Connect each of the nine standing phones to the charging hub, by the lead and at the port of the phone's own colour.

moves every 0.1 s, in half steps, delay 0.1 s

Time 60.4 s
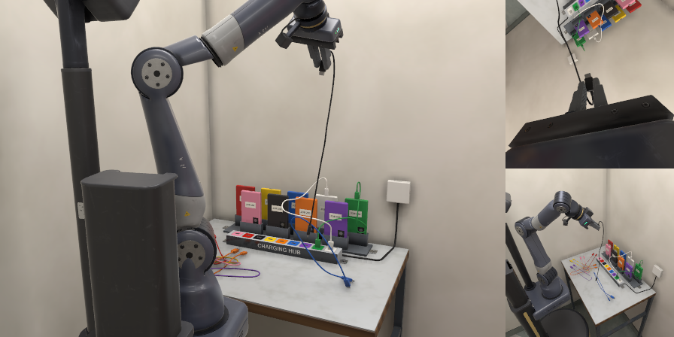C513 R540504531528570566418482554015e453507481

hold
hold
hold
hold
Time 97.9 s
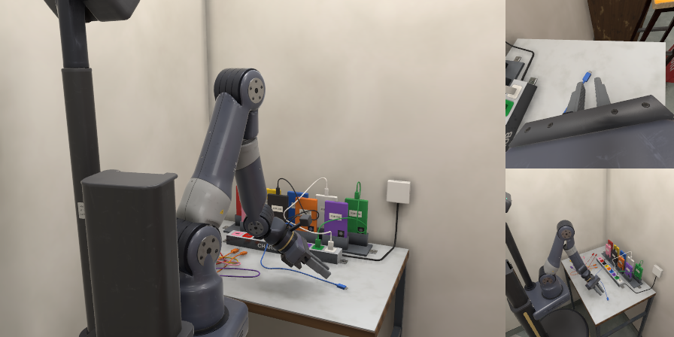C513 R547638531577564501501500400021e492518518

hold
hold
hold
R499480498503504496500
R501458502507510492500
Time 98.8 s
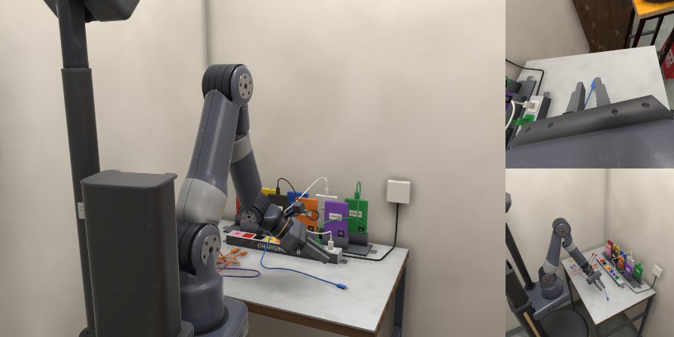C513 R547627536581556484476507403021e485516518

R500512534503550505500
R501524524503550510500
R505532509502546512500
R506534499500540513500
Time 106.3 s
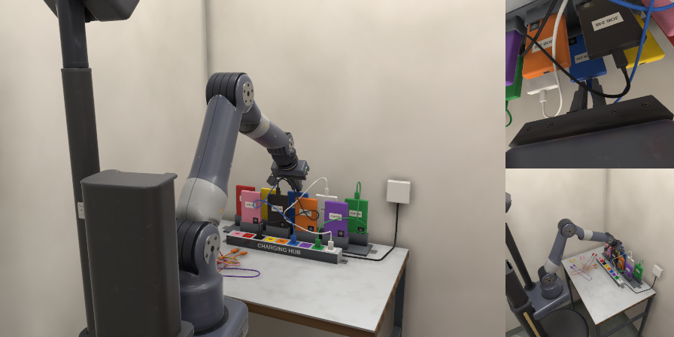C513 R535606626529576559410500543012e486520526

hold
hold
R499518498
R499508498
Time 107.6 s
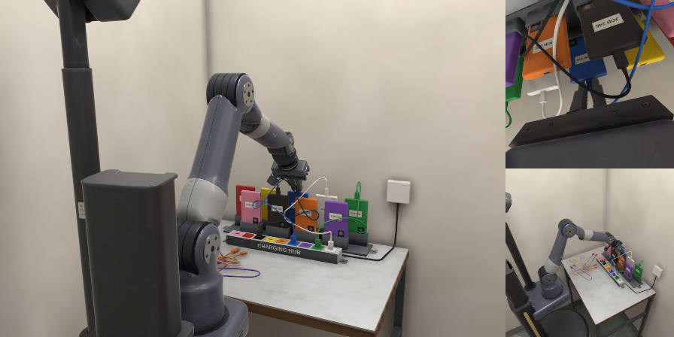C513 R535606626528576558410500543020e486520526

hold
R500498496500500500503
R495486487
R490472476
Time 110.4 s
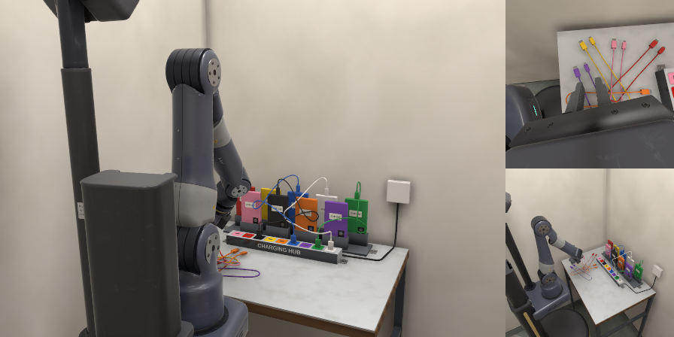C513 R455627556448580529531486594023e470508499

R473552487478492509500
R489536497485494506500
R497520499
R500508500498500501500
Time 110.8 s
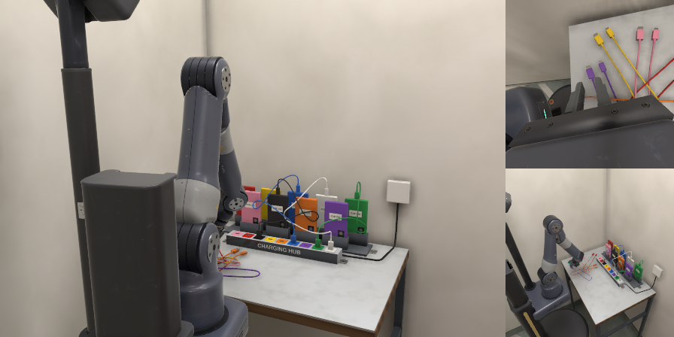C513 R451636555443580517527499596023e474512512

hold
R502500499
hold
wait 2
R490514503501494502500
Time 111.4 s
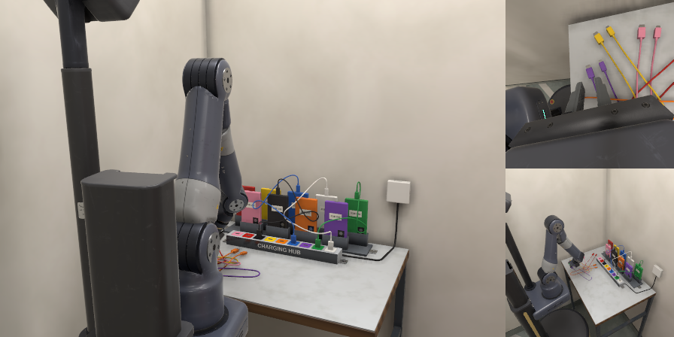C513 R451636555443580517528500596023e474512513

R481528507500488504500
R475540508500488504500
R472542508502490504500
R476536506
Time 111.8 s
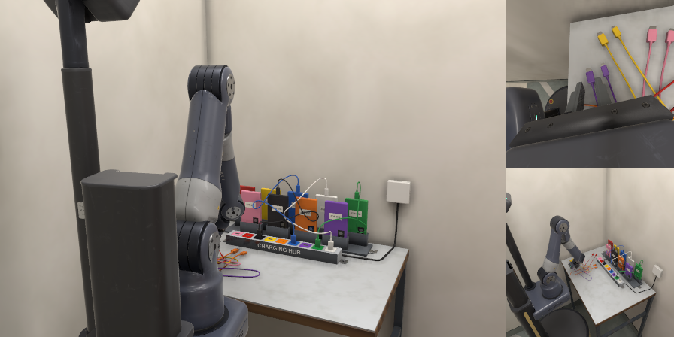C513 R446644557439578512520500598023e476518525

R481526503
R489514501
R494506501
hold
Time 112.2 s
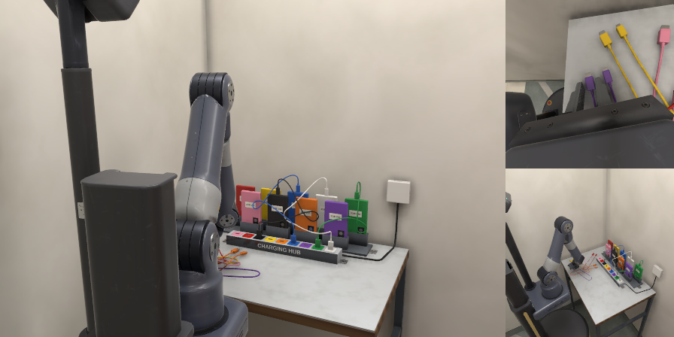C513 R443648557439578512519500598023e475520530

hold
R501500497500500500477
hold
hold
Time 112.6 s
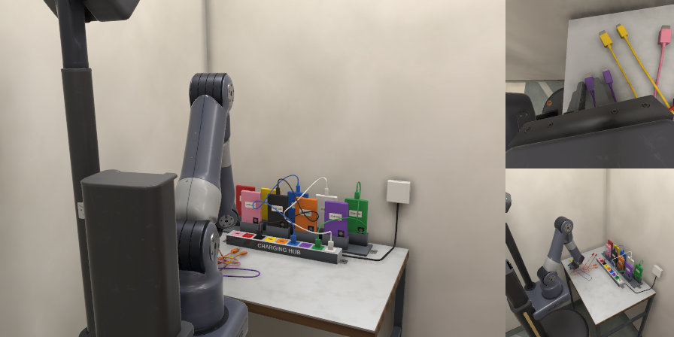C513 R443648557439578512519500598015e475520530

hold
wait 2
R503478501
R505452502
R513424504504498498500
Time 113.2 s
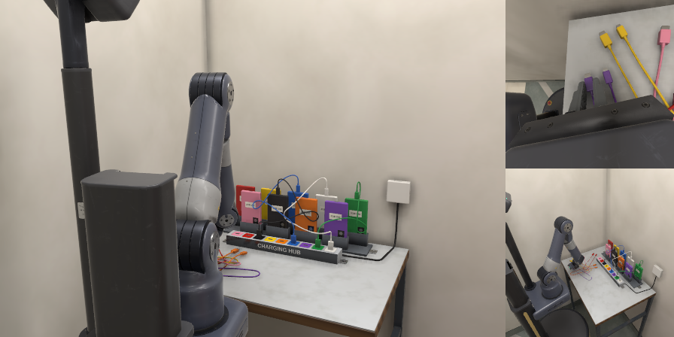C513 R443645558439578512519500598015e474517525

R524406508507494496500
R531400511511490494500
R533402512514486493500
R533400512518484491500
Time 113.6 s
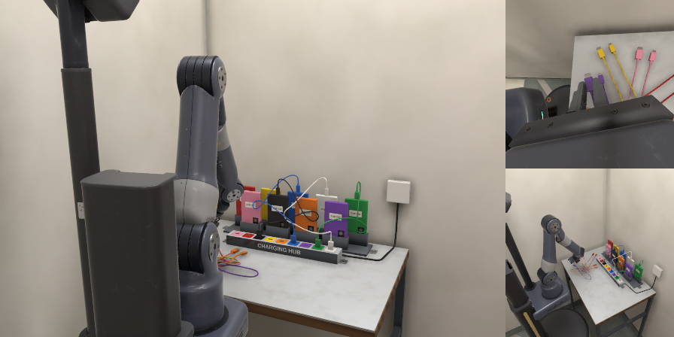C513 R448625559441580514514493599015e470509502

R533400512521484489500
R531398511523482488500
R528398510523480488500
R525400509525478487500
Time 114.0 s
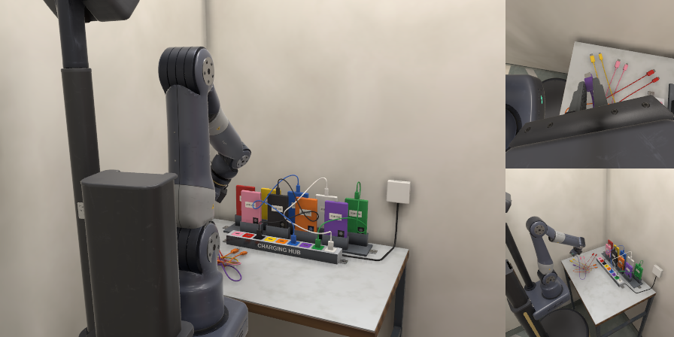C513 R455602562446582520499476597015e464506483

R523400510525478487500
R523398510527478486500
R523396509527478486500
R520396508528478485500
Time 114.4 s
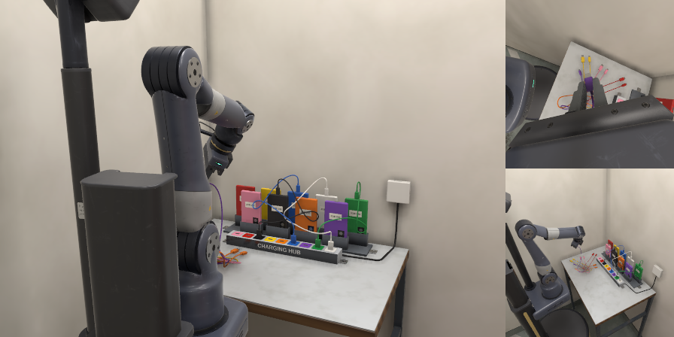C513 R460580564451583528480459589015e460507471

R518396509528478485500
R517394507527478486500
R514396506525478487500
R512396505525478487500
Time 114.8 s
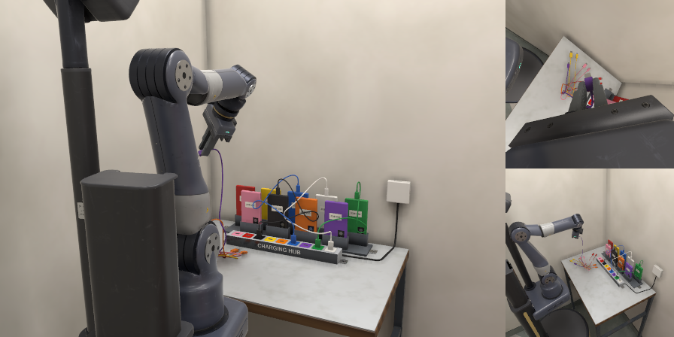C513 R464556565455581537461445574015e457508466

R512394505525480487500
R509392504523482488500
R505394502520484490500
R504400503516486492500
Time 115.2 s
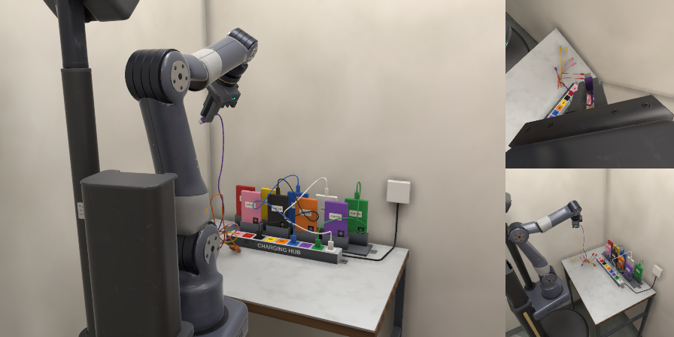C513 R466533566457579545445438556015e456508467

R501412502514488493500
R501434502511492494500
R500456500506496499500
R501478502503498501500
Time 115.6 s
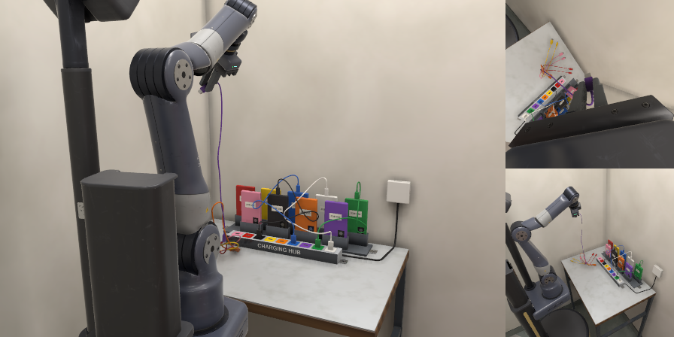C513 R466516566458577548438436546015e458507470

hold
hold
hold
hold
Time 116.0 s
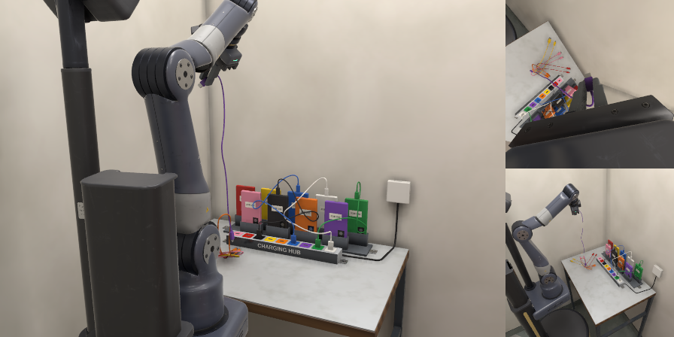C513 R466514566457576549438436545015e458507471

hold
hold
hold
hold
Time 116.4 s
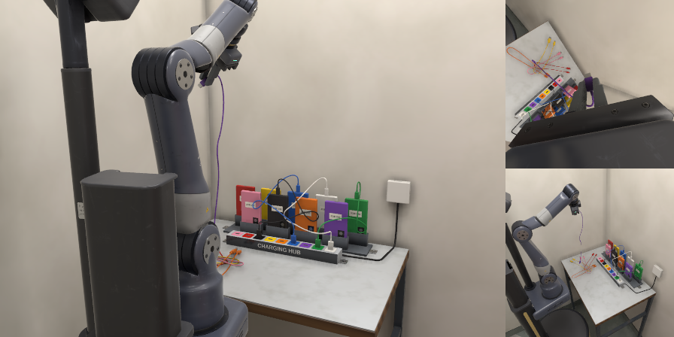C513 R466514566457576549438436545015e458507471

hold
hold
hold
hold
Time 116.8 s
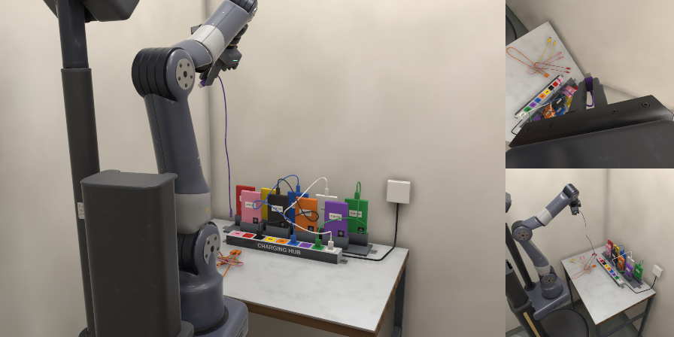C513 R466514566457576549438436545015e458507471

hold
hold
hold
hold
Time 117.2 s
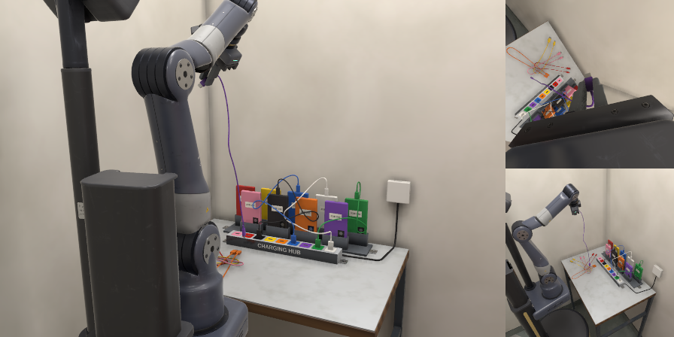C513 R466514566457576549438436545015e458507471

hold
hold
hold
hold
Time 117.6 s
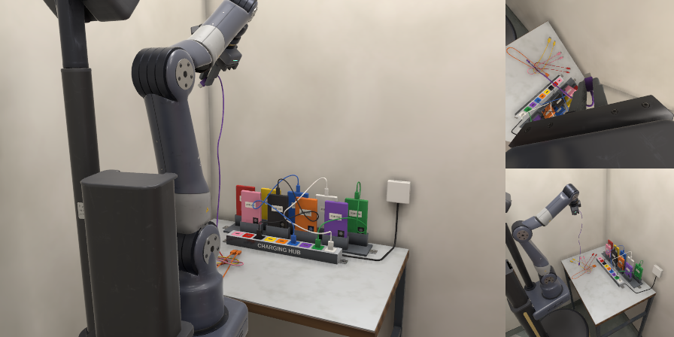C513 R466514566457576549438436545015e458507471

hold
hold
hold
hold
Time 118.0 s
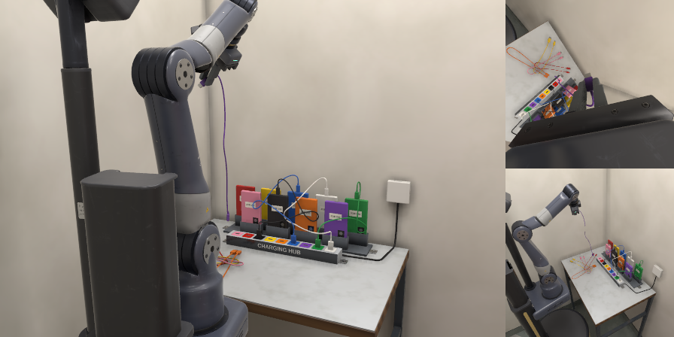C513 R466514566457576549438436545015e458507471

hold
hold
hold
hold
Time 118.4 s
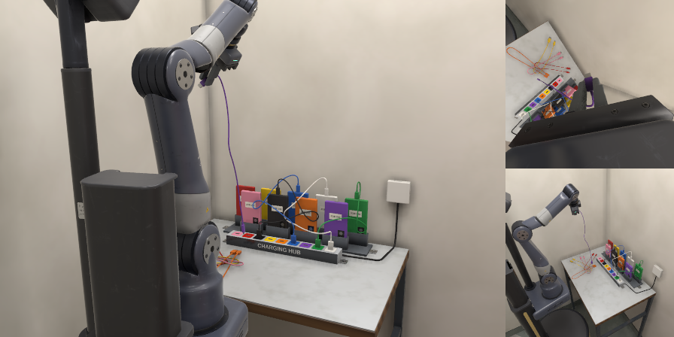C513 R466514566457576549438436545015e458507471

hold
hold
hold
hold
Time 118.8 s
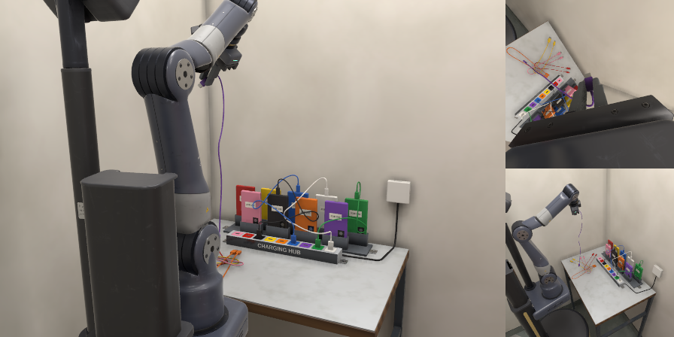C513 R466514566457576549438436545015e458507471

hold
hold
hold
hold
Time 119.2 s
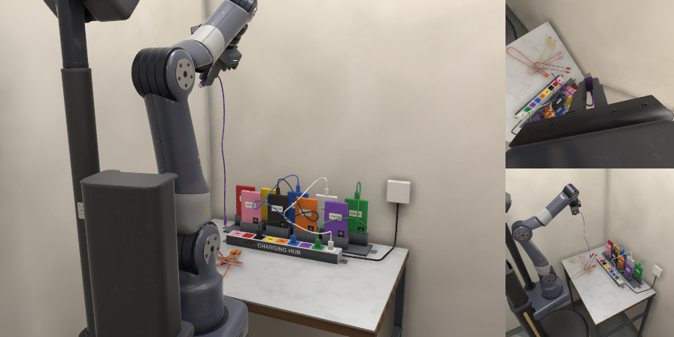C513 R466514566457576549438436545015e458507471

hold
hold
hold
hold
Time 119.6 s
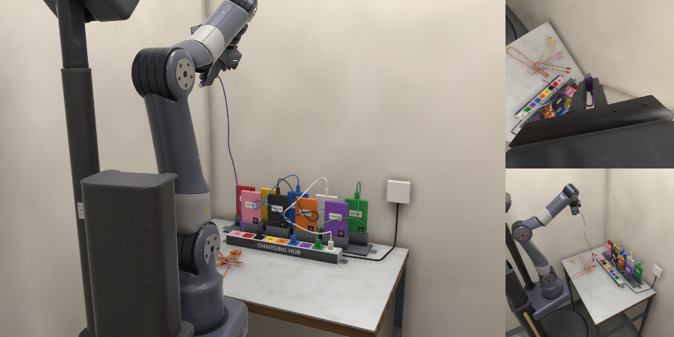C513 R466514566457576549438436545015e458507471

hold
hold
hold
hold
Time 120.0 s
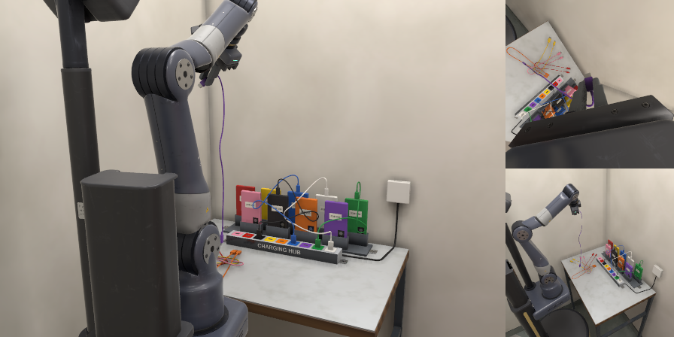C513 R466514566457576549438436545015e458507471

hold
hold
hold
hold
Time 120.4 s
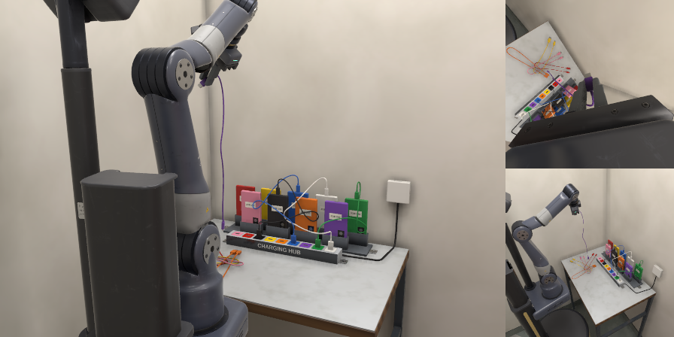C513 R466514566457576549438436545015e458507471

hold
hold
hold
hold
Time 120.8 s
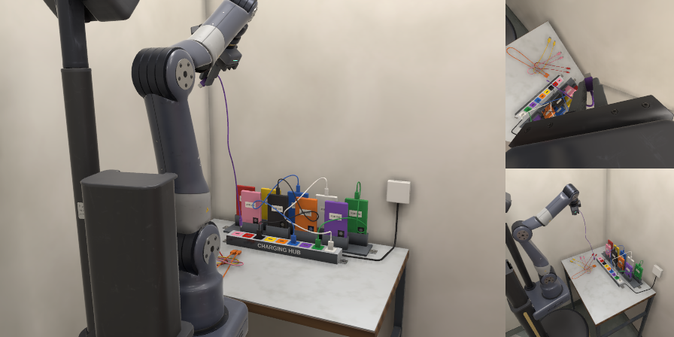C513 R466514566457576549438436545015e458507471

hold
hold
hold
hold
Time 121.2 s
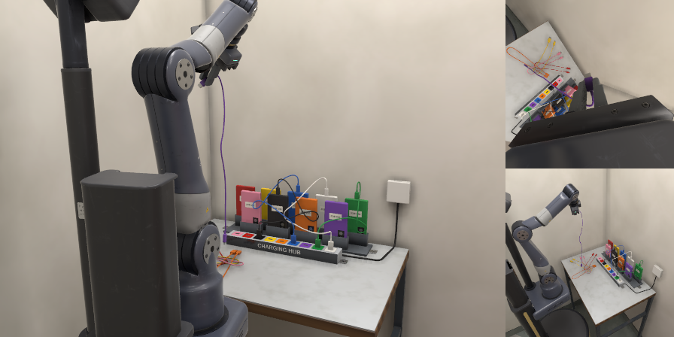C513 R466514566457576549438436545015e458507471

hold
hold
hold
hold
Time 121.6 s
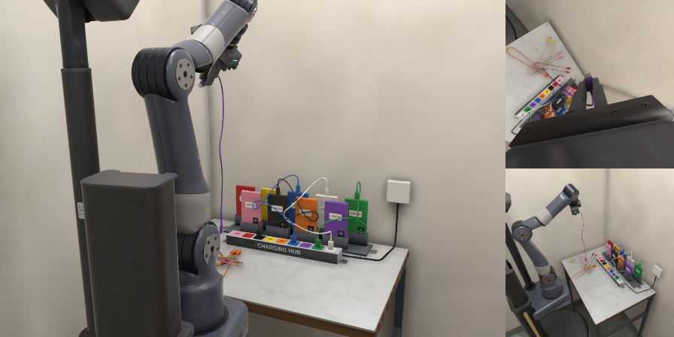C513 R466514566457576549438436545015e458507471

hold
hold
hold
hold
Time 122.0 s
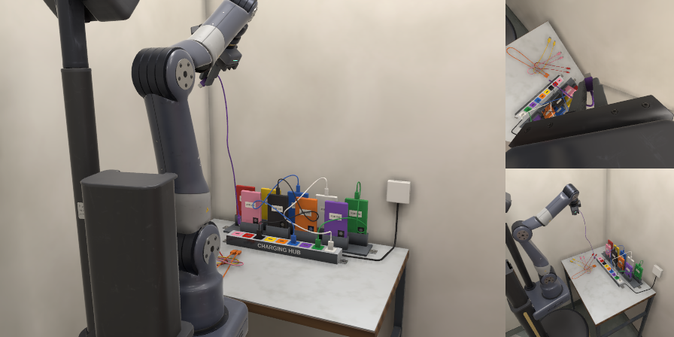C513 R466514566457576549438436545015e458507471

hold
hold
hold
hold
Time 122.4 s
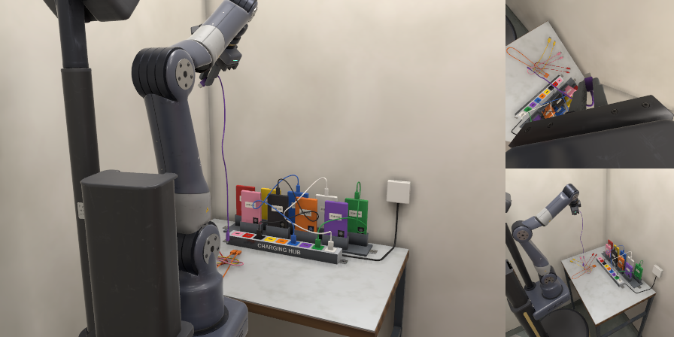C513 R466514566457576549438436545015e458507471

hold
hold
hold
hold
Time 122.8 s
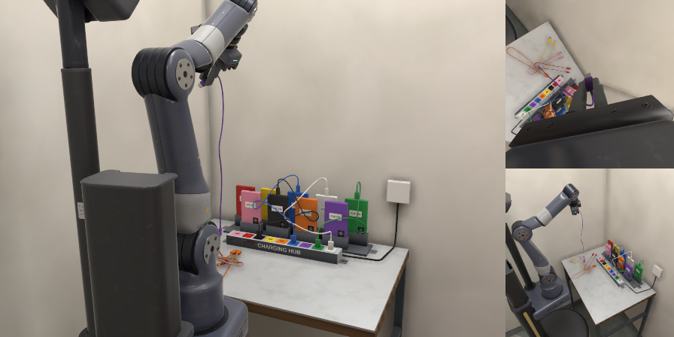C513 R466514566457576549438436545015e458507471

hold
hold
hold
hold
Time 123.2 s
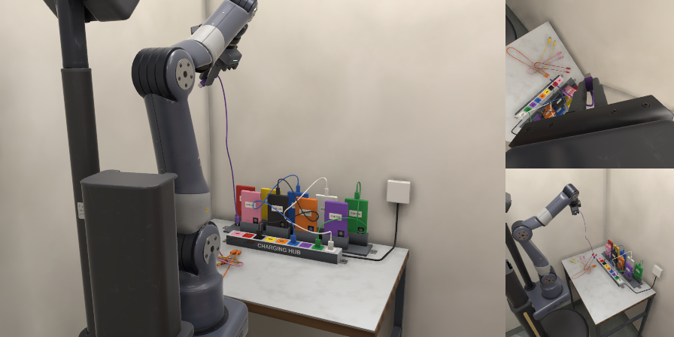C513 R466514566457576549438436545015e458507471

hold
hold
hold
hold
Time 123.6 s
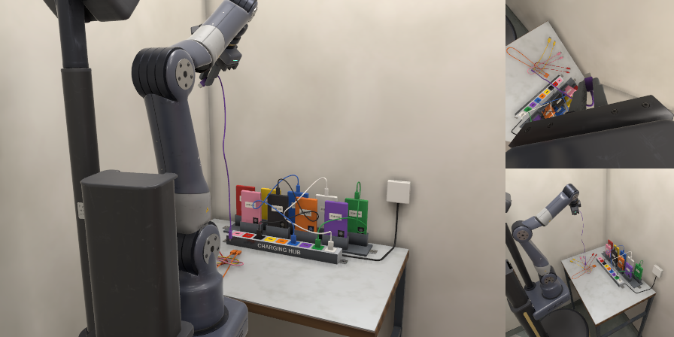C513 R466514566457576549438436545015e458507471

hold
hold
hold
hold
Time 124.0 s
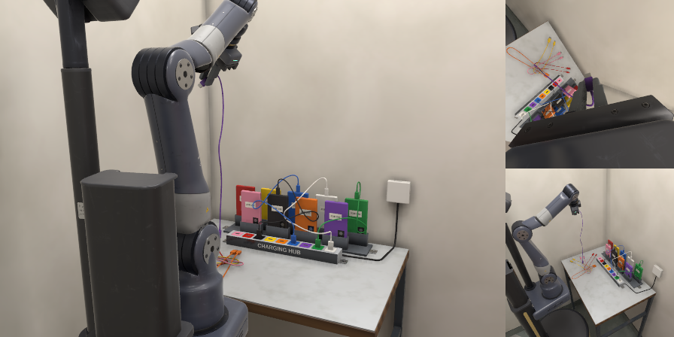C513 R466514566457576549438436545015e458507471

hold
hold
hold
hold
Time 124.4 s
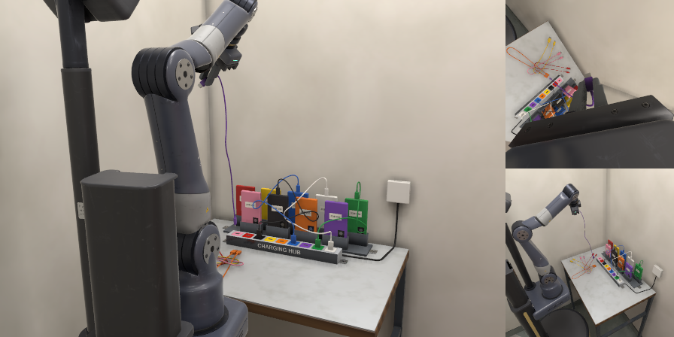C513 R466514566457576549438436545015e458507471

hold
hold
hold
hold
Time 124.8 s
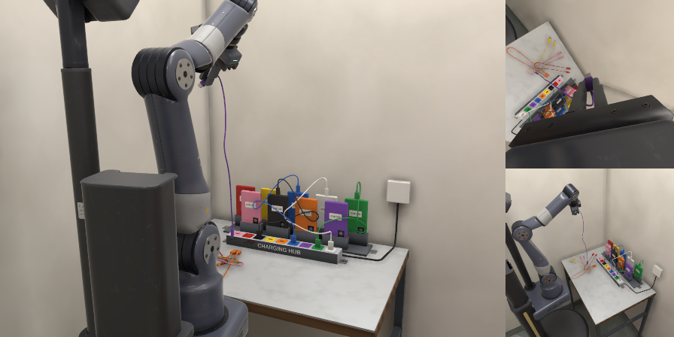C513 R466514566457576549438436545015e458507471

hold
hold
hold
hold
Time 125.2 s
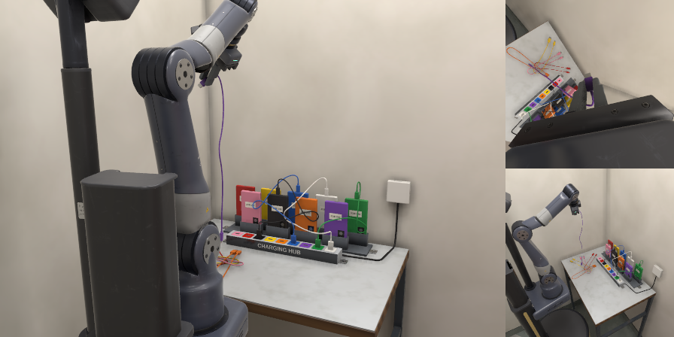C513 R466514566457576549438436545015e458507471

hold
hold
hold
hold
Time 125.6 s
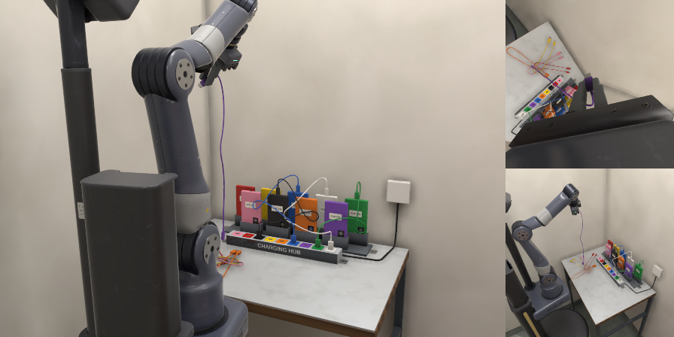C513 R466514566457576549438436545015e458507471

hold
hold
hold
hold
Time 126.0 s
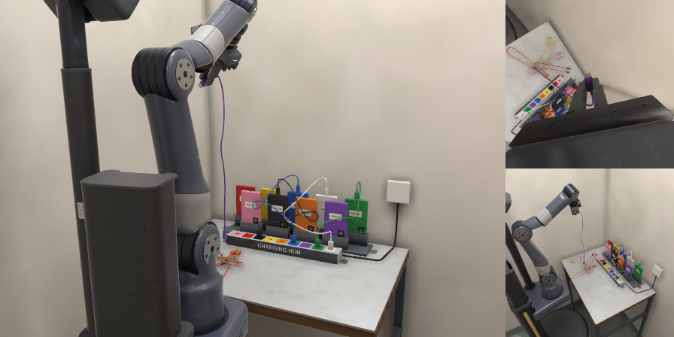C513 R466514566457576549438436545015e458507471

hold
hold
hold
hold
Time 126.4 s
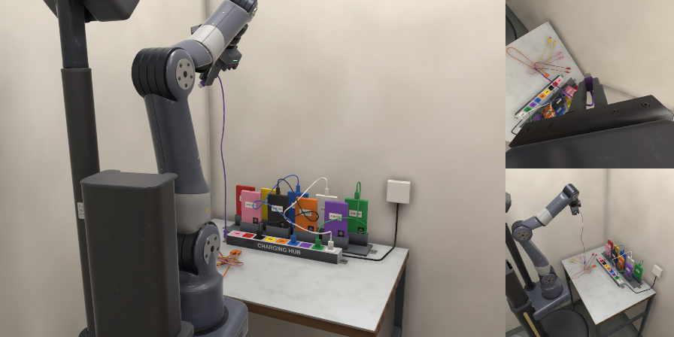C513 R466514566457576549438436545015e458507471

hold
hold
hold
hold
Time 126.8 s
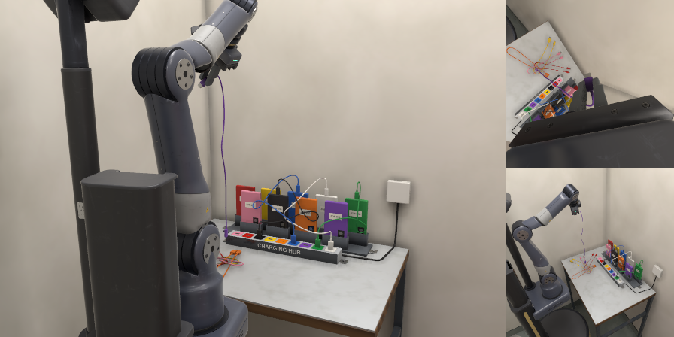C513 R466514566457576549438436545015e458507471

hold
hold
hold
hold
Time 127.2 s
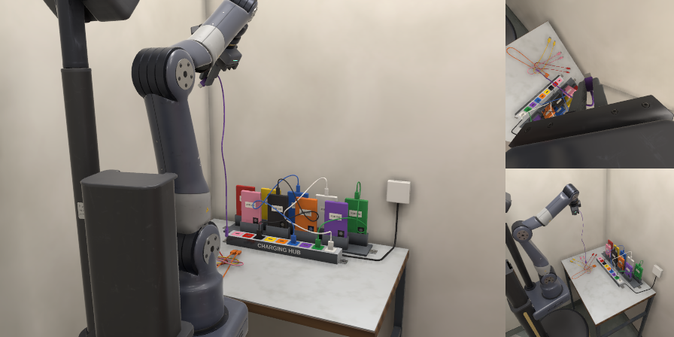C513 R466514566457576549438436545015e458507471

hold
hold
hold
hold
